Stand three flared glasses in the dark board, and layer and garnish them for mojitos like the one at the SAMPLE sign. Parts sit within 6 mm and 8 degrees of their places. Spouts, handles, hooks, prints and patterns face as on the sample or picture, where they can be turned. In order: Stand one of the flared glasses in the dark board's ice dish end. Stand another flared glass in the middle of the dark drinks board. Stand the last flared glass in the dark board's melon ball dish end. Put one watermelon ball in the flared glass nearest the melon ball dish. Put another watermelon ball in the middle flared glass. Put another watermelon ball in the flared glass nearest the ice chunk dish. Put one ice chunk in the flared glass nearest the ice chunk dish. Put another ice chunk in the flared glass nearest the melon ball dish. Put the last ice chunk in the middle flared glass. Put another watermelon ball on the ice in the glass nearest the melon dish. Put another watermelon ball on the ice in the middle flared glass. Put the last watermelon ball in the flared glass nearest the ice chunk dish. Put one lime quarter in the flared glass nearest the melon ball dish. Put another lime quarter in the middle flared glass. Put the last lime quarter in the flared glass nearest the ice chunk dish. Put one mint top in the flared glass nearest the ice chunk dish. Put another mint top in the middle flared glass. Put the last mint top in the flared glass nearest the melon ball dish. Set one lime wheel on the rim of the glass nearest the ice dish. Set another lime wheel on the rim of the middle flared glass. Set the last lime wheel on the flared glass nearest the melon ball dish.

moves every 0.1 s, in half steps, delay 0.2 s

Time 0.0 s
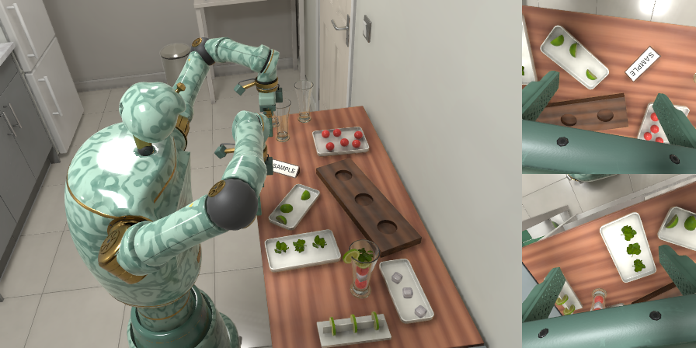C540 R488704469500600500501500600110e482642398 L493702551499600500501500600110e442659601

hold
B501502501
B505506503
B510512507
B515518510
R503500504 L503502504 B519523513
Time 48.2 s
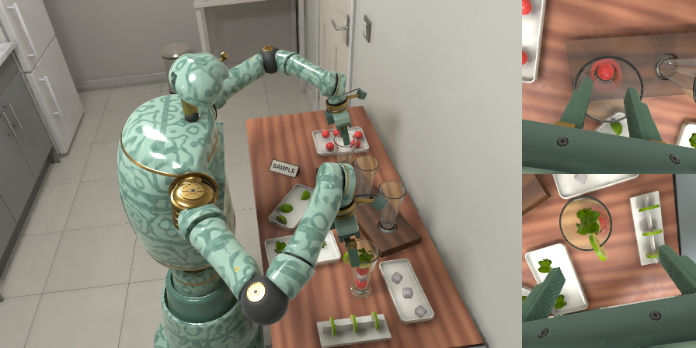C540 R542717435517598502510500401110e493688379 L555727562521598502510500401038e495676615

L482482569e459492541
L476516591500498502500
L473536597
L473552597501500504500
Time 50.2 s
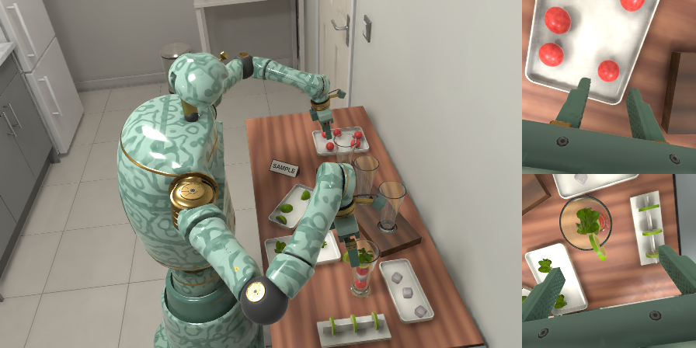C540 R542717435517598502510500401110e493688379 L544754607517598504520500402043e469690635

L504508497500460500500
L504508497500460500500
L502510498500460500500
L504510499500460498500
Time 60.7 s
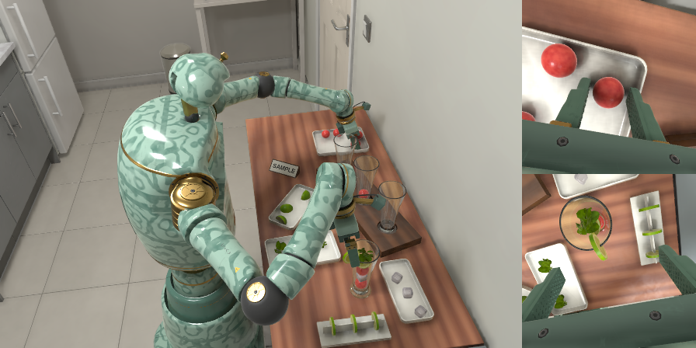C540 R542717435517598502510500401110e493688379 L573770610531595503511500401043e486704622

hold
hold
L500500500
hold
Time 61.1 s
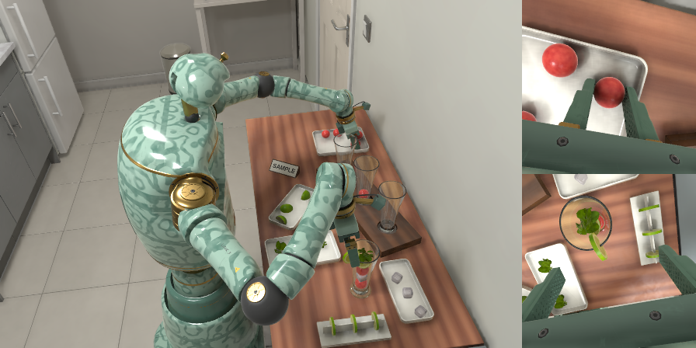C540 R542717435517598502510500401110e493688379 L573770610531595503511500401033e486704622

hold
L500474500
L500446498
L500420498
L499412494
L500412469500504498500
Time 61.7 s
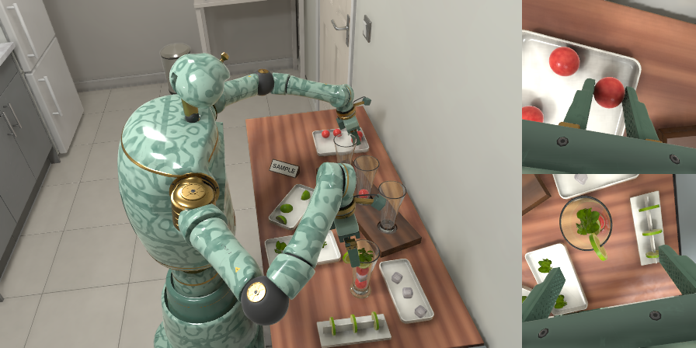C540 R542717435517598502510500401110e493688379 L573763610531595503510500401033e486702623

L500422439500506498500
L501432416499510496500
L505440403501514496500
L504446399501516494500e528474476
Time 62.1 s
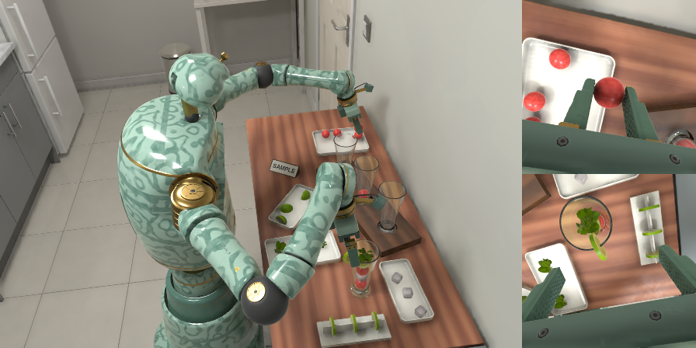C540 R542717435517598502510500401110e493688379 L573746602532595502508500400033e486695624

L503450397499516494500e531472471
L503452395499516494500
L504456393499514494500
L504458393499514494500
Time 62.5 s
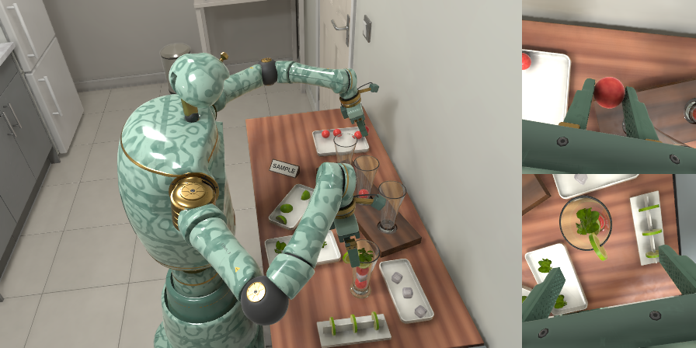C540 R542717435517598502510500401110e493688379 L574735581536593499496500400033e492690619

L504458391499516494500
L504460391499516494500
L504462391499516494500
L504466391499516494500
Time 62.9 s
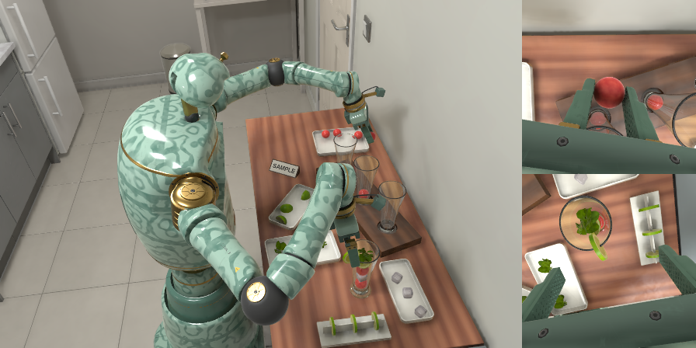C540 R542717435517598502510500401110e493688379 L576726558540592494485500401033e500686610

L504466389499516494500
L506470389496516493500
L506472389496516493500
L506476389497514495500
